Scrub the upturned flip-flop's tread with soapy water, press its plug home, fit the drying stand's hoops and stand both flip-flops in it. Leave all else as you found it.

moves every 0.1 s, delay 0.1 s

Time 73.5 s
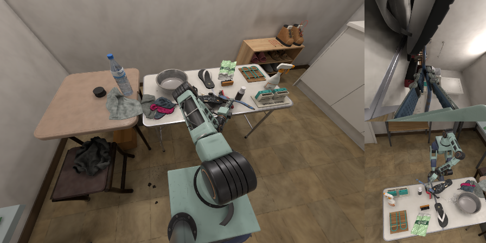C555 R595668411554503584473406520009e507595354

R503494500
R499481496e493489499
R491467492e485475497
R474449483
R459438476501501503500e462434481
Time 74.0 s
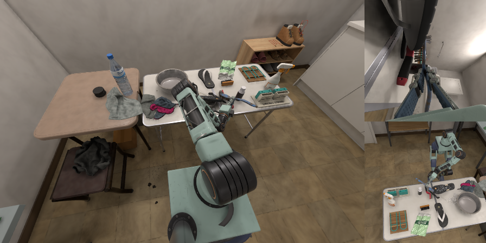C555 R594661410554503584472406521009e504589353

R454453480506503516500e471429477
R458476488510503527500e489436480
R474491495507502520500
R490497499503501508500
hold
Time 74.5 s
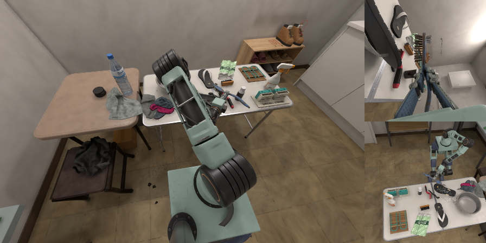C555 R574641401555511583500401513009e493557343

hold
hold
hold
hold
R494499507495501504500
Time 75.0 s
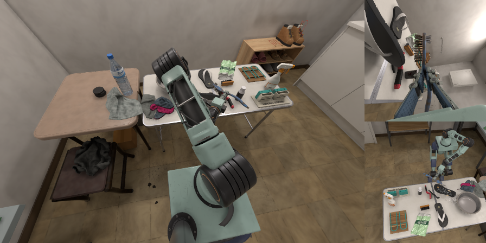C555 R574641401555511583500401512009e493557343

R487497516489502508500
R480497524484502511500
R475500529479499512500
R472502532477496510500
R470502535476492509500
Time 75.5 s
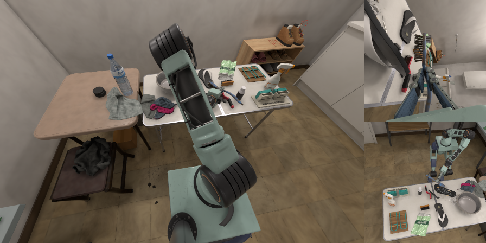C555 R564640413551541575516409539009e497533332

R470502534476489506500
R470502534475487504500
R469502535475485502500
R471503534475484500500
R472502534475482497500e507521521
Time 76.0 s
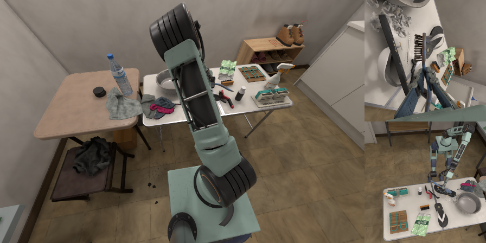C555 R546641432531576557508438578009e499532332

R474502532476482496500
R479501528480485496500
R485501522485489496500
R490500513491493497500
R495499506496497499500
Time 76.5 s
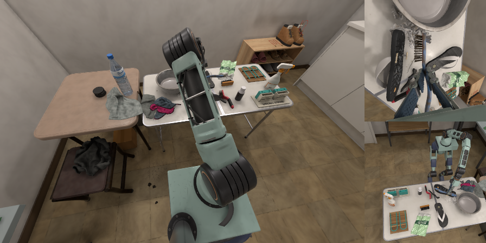C555 R535642447526591532481472594009e504547344

R498499503499499500500
R499500501
R499500500
hold
hold
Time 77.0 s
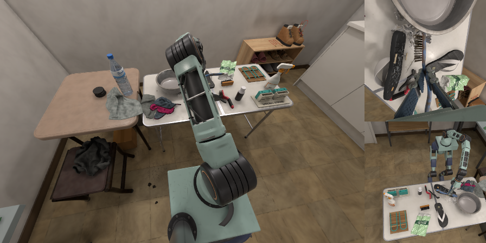C555 R534642448526591531479474594009e504548345

hold
R510502494498500498500
R519505488495501496500
R522510486494502495500
R519515488495501495500
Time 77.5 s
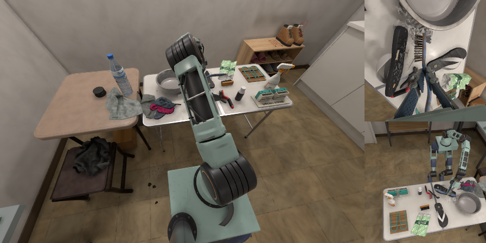C555 R539643445530592527479479595009e505549345

R511523491
R503526495
R498521494500499500500
R495512491500497500500
R494504488500492500500
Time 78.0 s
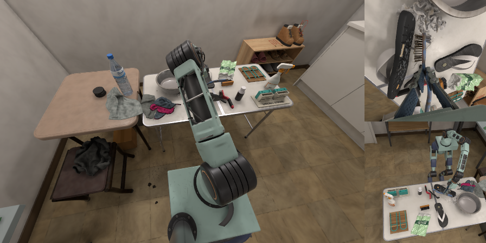C555 R543654440533591524478483596009e503552346

R493501486500487500500
R492500484499479500500
R493500483499472500500
R495500482499470501500
R496500483499470501500
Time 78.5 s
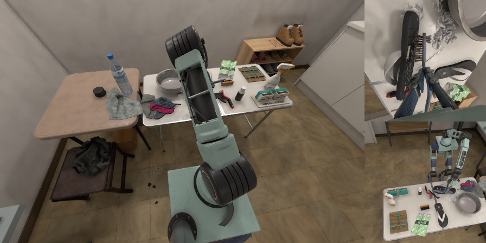C555 R540655433524591533449483584009e506540341

R496497490499475500500
R495492497500482501500
R494482503504489505500
R495472506509494508500
R497470504511497509500
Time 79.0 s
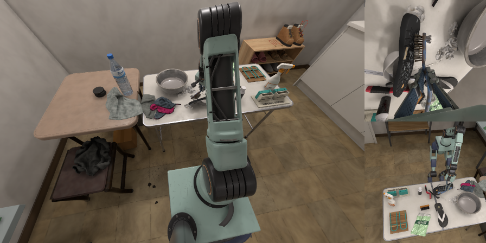C555 R537649429505590544420477556009e529525334

R497475502510498509500
R498484501506498506500
R499491501503499503500
R499497501
hold
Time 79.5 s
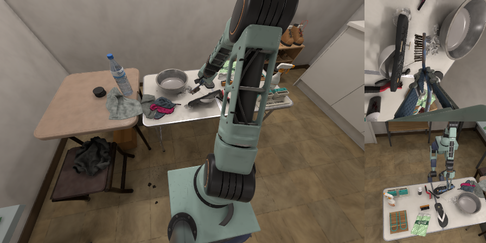C555 R536640430494584555422462549009e541520329

hold
hold
hold
R497502487495503503500
R493504472490506506500
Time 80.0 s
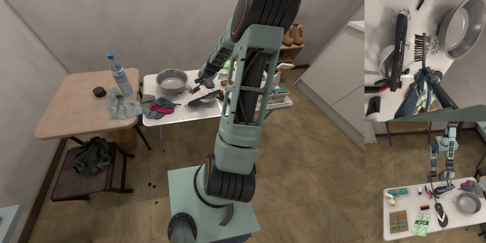C555 R536640430494583555422462549009e541520329

R490506459485508508500
R488509450481510509500
R488511448479512509500
R486513449479513507500
R484519452480514504500
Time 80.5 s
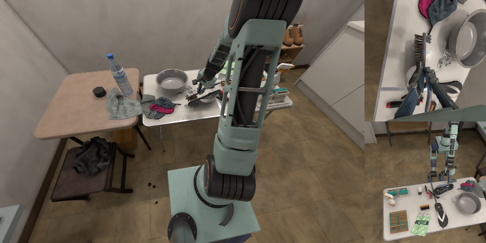C555 R530644406488595528439471574009e535515324

R483525457481514501500
R483533469484512499500
R487537483490508497500
R492539492495504498500
R497535498
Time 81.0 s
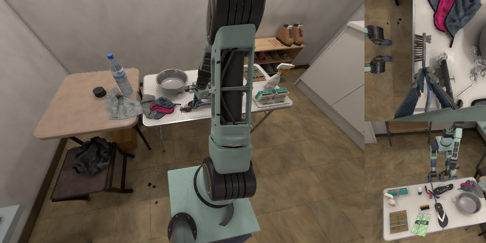C555 R522661389491600503456493590009e525524332

R499530500
R498523501
R499515501500500500500
R500507501
hold
